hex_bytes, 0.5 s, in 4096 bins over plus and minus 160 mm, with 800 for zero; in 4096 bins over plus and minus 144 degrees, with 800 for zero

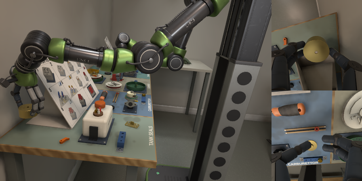R -73 332 1070, 1 100 0, 5 0 100, 22, tips 0 -20 130, 12 19 130, -12 19 131. L -354 316 597, 0 100 0, -92 0 39, 54, tips 0 36 145, 12 -35 147, -12 -35 147. Base. Camera 426, 3 34 94, 100 -9 0

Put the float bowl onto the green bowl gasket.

800800800800800800D1F8008008008008008008008008006A542F5678007FE887B08800800800800800800800800800800800800
